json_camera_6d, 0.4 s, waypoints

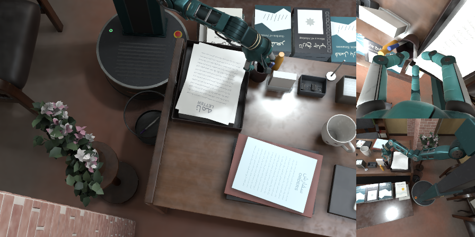R 284 -207 1381, 16 26 95, -97 -14 20, 32, tips 0 -25 152, 21 12 152, -20 12 152. Camera 2159, -4 -29 -96
{"arm": {"position": [0.284, -0.207, 1.381], "rotation": [-0.184, 0.956, -0.229, -0.969, -0.137, 0.205], "gripper": 0.032, "thumb": [0.000, -0.025, 0.152], "index": [0.021, 0.012, 0.152], "middle": [-0.020, 0.012, 0.152]}}

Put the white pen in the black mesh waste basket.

{"arm": {"position": [0.287, -0.202, 1.401], "rotation": [-0.184, 0.956, -0.229, -0.969, -0.137, 0.205], "gripper": 0.023, "thumb": [0.000, -0.020, 0.152], "index": [0.017, 0.010, 0.153], "middle": [-0.017, 0.009, 0.153]}}
